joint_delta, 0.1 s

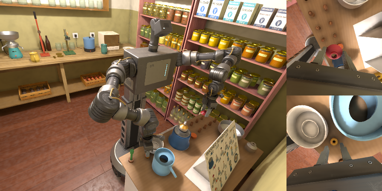R joints 94 43 -121 121 -58 -13 -81, 425 -267 915, 4 9 -99, 90 -43 0, 35. L joints 112 28 -114 119 -69 11 56, 462 202 1059, 0 0 -100, 85 -53 0, 51. Torso joints 814. Base. Camera 817 -680 1685, -64 54 -55, 59 80 11

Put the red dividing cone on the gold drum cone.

L511424524479508530561499 B500500500
